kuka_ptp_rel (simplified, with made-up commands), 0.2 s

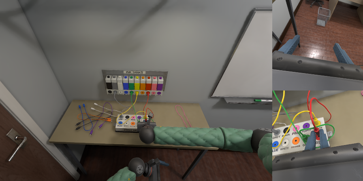R joints 51 35 -93 117 -5 -82 93, 674 -40 945, 81 0 -59, 0 -100 0, 13. L joints -3 18 -47 109 -123 51 -57, 403 -169 812, 0 -87 -50, -100 0 0, 99. Torso joints 904. Base. Camera 145 2 1673, 76 3 -65, 4 -100 0

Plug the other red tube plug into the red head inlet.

R: PTP_REL {A1 -0.89, A2 -0.31, A3 -0.47, A4 -1.00, A5 -3.11, A6 0.54, A7 1.05}
R: GRIP(0.0)
